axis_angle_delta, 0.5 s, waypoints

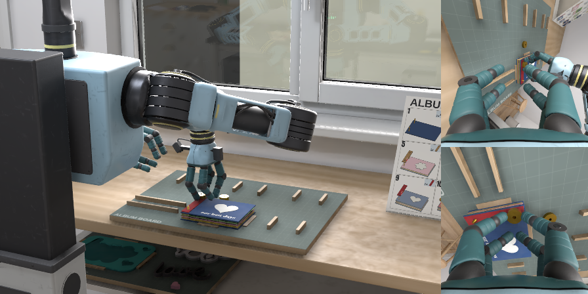R 395 -152 856, -1 -7 -100, 98 -18 0, 19, tips 18 -18 131, 19 17 131, -19 10 128, -19 -9 128. L 428 13 916, 3 -78 -62, -3 -62 78, 31, tips 19 23 131, 19 -24 131, -19 -24 131, -19 24 131. Base. Camera -1130 -885 1513, 87 40 -30, 41 -91 -1

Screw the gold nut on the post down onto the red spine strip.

right position: -1.5 1.5 0.1; rotation: 0.00 0.00 -1.00 73.5; gripper: 0.4; thumb: 0.0 0.8 -0.3; index: 0.0 -1.3 -0.4; middle: 0.0 -0.3 -0.1; ring: 0.0 0.4 -0.1
left position: 0.0 0.0 0.0; gripper: 3.1; thumb: 0.0 0.1 0.0; index: 0.0 0.0 0.0; middle: 0.0 -0.1 0.0; ring: 0.0 0.0 0.0
base: 0.0 0.0 0.0
